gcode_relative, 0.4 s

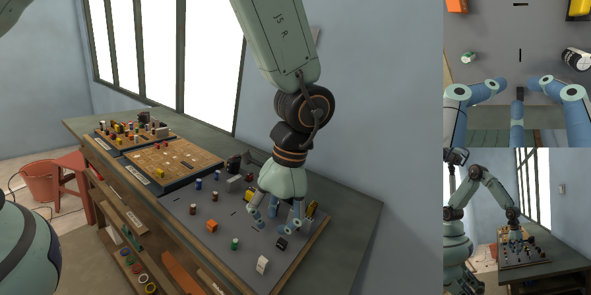R 408 -270 875, 0 1 -100, 86 -51 0, 30, tips 0 -23 146, 20 12 146, -20 12 146. Base. Camera 64 -404 1197, 69 59 -42, 68 -73 9

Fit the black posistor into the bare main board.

G91 G1 X3.6 Y-27.4 Z-14.0 A0.0 B0.0 C0.0 S31.0
